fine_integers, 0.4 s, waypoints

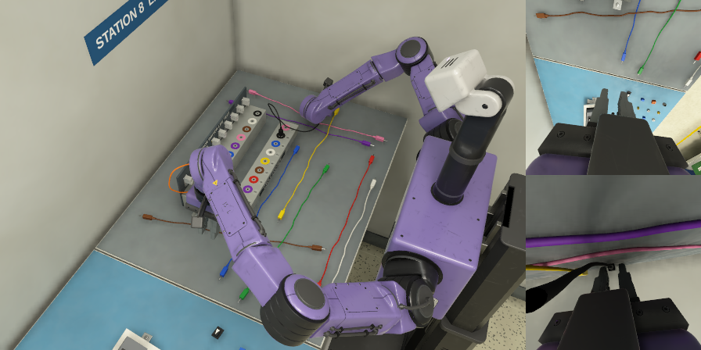R 490 -524 20, 8 -82 -57, 100 10 0, 21. L 519 238 232, 7 11 -99, -100 -2 -7, 21. Base. Camera 149 740 1149, 27 -59 -76, -91 -42 0
49024,-52369,2004,15472,17064,-8110,2076,51904,23837,23173,-21536,21073,415,2076,0,0,0

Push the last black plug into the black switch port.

49060,-52462,1820,15497,17028,-8008,0,51906,23809,23206,-21534,21072,413,2076,-6,0,2
